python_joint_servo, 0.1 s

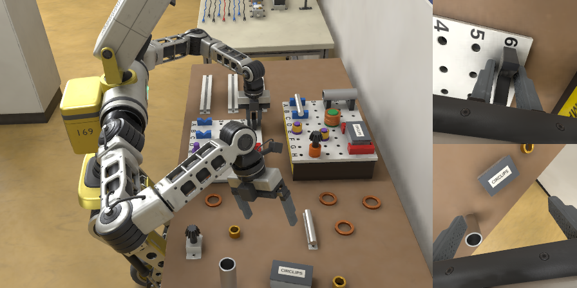R joints 125 89 -102 115 -98 100 -28, 378 -456 224, 28 -20 -94, 72 -61 34, 110. L joints 78 42 -86 99 -100 87 -42, 454 180 32, 0 0 -100, 99 -14 0, 26. Torso joints 393. Base. Camera 230 -1144 976, 5 79 -61, 99 -11 -6
right.servo_j([2.177, 1.557, -1.780, 2.000, -1.709, 1.753, -0.483])
right.gripper.move(0.110)
left.servo_j([1.361, 0.740, -1.508, 1.726, -1.737, 1.518, -0.725])
left.gripper.move(0.026)
torso.move(0.393)
base.move(0.000, 0.000, 0.000)

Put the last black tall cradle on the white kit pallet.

left.servo_j([1.384, 0.744, -1.494, 1.737, -1.716, 1.545, -0.721])
